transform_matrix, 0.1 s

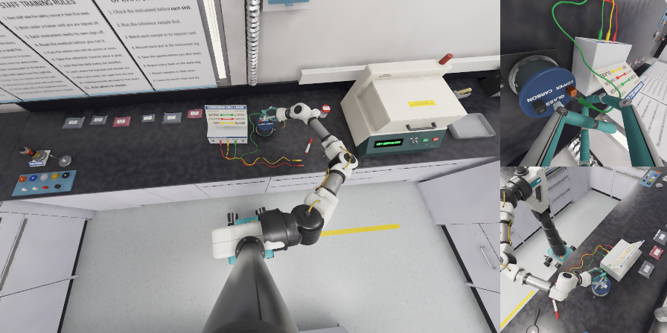R 724 -204 175, 44 64 -63, 41 49 77, 40, tips 0 54 155, 9 6 198, -11 10 199. Base. Camera 35 -19 1108, 36 -5 -93, -16 -99 0
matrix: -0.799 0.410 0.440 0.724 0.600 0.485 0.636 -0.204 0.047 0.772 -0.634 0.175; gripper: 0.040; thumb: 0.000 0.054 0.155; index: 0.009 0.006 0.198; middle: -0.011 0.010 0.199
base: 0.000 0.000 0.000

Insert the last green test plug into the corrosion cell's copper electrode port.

matrix: -0.781 0.445 0.439 0.724 0.619 0.460 0.636 -0.203 0.082 0.768 -0.635 0.176; gripper: 0.025; thumb: 0.000 0.054 0.154; index: -0.001 0.006 0.195; middle: -0.002 0.006 0.196
